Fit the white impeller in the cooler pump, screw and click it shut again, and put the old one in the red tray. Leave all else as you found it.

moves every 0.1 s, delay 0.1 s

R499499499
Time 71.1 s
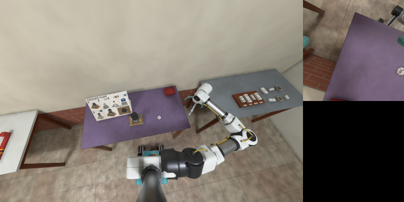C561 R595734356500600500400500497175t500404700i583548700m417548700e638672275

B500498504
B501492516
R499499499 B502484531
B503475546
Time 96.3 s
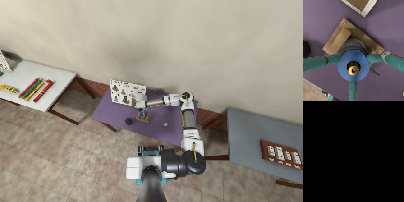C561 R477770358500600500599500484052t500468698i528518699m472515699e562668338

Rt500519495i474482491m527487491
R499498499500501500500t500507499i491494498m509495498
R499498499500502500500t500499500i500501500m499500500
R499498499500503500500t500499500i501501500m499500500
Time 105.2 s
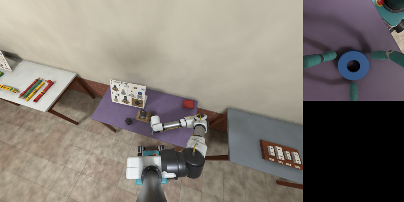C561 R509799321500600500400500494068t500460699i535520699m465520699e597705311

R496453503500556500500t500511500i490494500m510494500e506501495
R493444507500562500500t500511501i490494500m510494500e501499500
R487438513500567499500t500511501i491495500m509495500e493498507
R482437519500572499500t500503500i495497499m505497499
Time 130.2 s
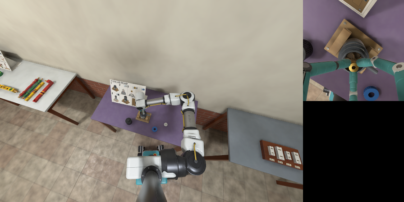C561 R477765358500600500598500483012t500488699i510506699m489506700e563666337

R500498498500505500500t500504499i495498498m506497498
R500498498500525500500t500499500i501500500m499500500
R500498499500547500500t500499500i501501500m499501500e503504499
R499498499500565500500t500499500i501501500m498501500
R499498499500574500500t500498500i501502500m498501500
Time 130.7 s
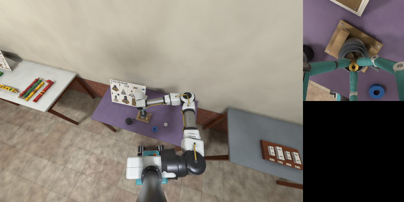C561 R477765358500600499590500457016t500486699i513507699m488507700e563667337

R499499499500578500500t500495500i503503500m495502500
R499499499501579500500t500495500i504503500
R499499499500579500500e502511498
R499499499500579499500
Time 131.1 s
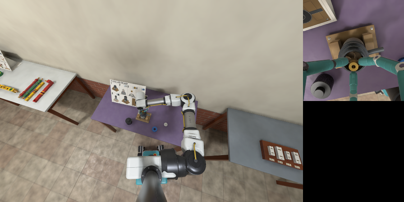C561 R477765358499600500532500405026t500481699i516510699m483509700e564671337

R499499500500579499500
R499499500500579499500
R499499499500579500500e503513497
R499499499500580500500
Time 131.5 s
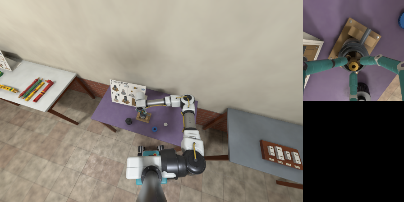C561 R477765359500600500452500412027t500480699i517510699m483510700e564675336

R500499499500580500500
R500500499500580500500
R499499499500579500500e503514496
R499500498500579500500
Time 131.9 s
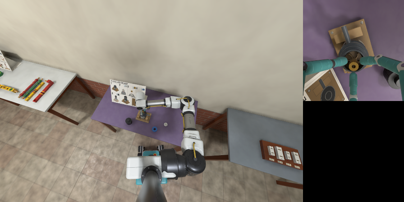C561 R477765359500600500403500477027t500480699i517510699m483510700e565679335

R498499499500579500500
R499499498500579500500
R499499499500579500500e500516495
R499499499500579500500
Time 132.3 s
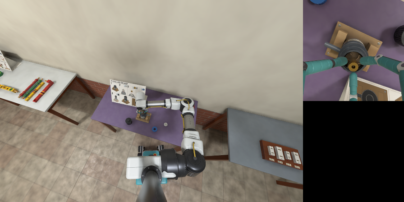C561 R477765359500600500417500556027t500480699i517510699m483510700e565684334

R499499499500580500500
R499499499500580500500e499518494
R499499499500580500500
R499499499500579500500t500502500i499499500m503498499
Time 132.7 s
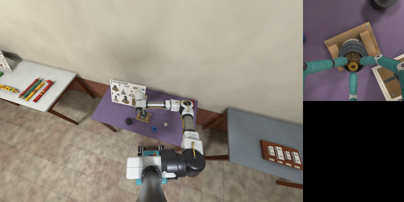C561 R477765359500600500485500599027t500480699i517510699m483510700e565690332

R499499499500579500500t500504500i497498500m505497499e498520492
R499499499500575500500t500504500
R500499499500555500500t500504500i497498500m504498500
R500499499500528500500t500504500i497498500m504498500
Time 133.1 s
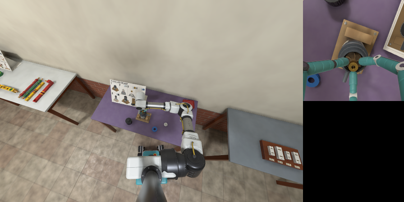C561 R477765359500600500562500579019t500484699i514509699m487507699e564696329

R499499499500490500500t500504500i497498500m499500500
R499499499500459499500t500499500i497498500
R499499499500437499500t500499500i496498500e502479509
R499498499500426500500t500504499i498499499m504498499
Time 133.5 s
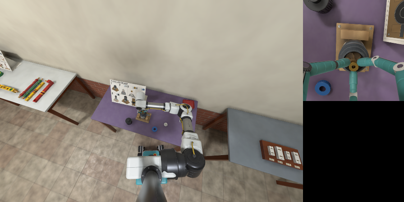C561 R477765359500600500556500583017t500485700i512507699m486507699e564694330

R499497499500422500500t500511497i491494496m512494496
R499497498500421500500t500516494i484488492m519490492
R499497499500421500500t500517494i481486491m520489492
R499497499500421500500t500516494m518488492e502479507
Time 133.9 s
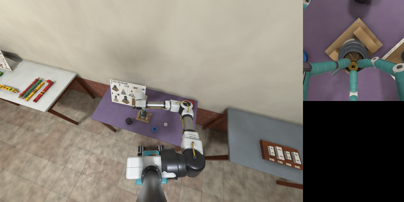C561 R477765358500600500479500598012t500488699i510508699m490507698e565688332

R499497499500421500500
R499497499500420500500
R500497499500420500500
R499497499500420500500e500481505
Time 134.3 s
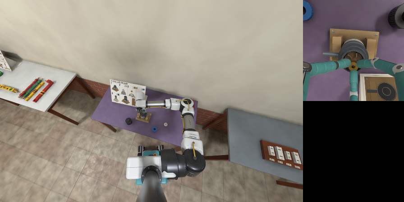C561 R477764358500600500414500551011t500488699i509508699m490506699e565682334

R499497499500421500500
R499497499500421500500
R499497499500421500500
R499497499500420500500
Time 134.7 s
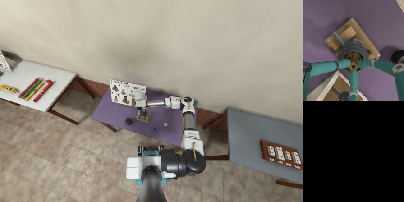C561 R477764358500600500404500471011t500488699i509508699m490506699e565677335

R499497499500420500500e500484503
R499497500500420500500
R499497499500421500500i483486492
R499497499500421500500
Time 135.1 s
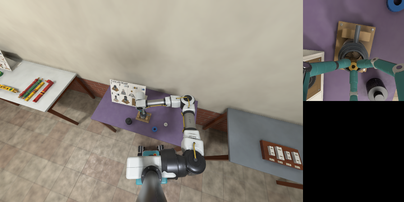C561 R477764358500600500458500409011t500488699i509508699m490506699e564673336

R499497499500421500500e500486502
R499497499500420500500
R499497499500420500500
R499498499500420500500
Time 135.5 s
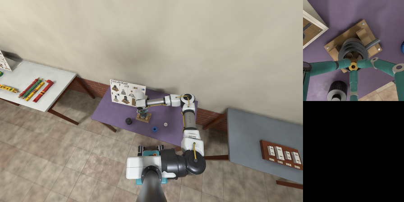C561 R477764359500600500538500407011t500488699i509508699m490507698e563669337

R499500499500421500500e498488502
R499500499500425501500
R499499499500444501500
R499499498500466500500i483485492m518487492
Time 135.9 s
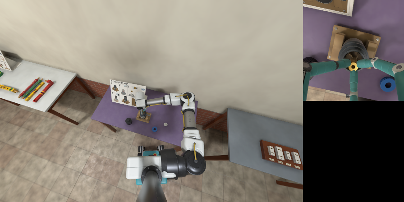C561 R477764359500600500593500464011t500488699i509508699m490507698e563666338

hold
R499499499t500511496i490489495m511491495
hold
hold
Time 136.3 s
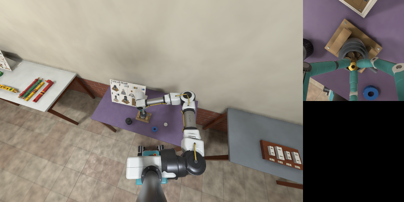C561 R477764358500600500599500484012t500487699i510507699m490506698e563665338

R499495499500501500500i489490495
R500490500500504500500
R507486504500512500500
R516485509500522500500
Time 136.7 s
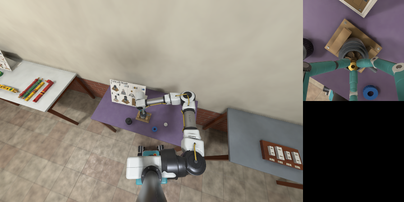C561 R477762359500600500598500482012t500487699i510507699m490506698e563664338

R530489517500533500500
R542495524500542500500
R552505529500548500500e538502491
R557515533500553500500
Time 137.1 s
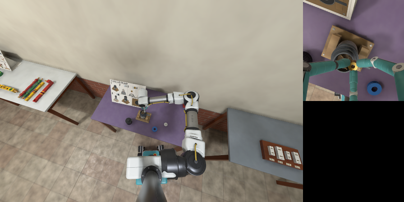C561 R486759364500600500587500451012t500487699i510507699m490506698e573664336

R558526533500556500500
R556536532500559499500
R550546528500560499500
R542554524500560499500
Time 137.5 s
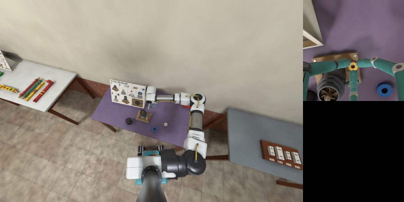C561 R503768374499600499545500411012t500487699i510507699m490506698e582669333

R533559518501559499500t501512496i489491495m510491495e505536491
R524560513501557499500t501512496e499535492
R515556508501554499500t501512496
R509551505501549500500t501513496
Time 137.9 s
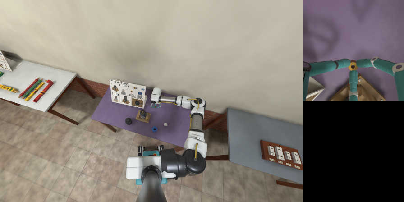C561 R513785380500600499485499401012t500487699i510507699m490506698e582680330

R504542502501543500500t501513496
R502534500501535500500t501513496
R500524499501523500500
R499517499t501510497i491493496m508493497
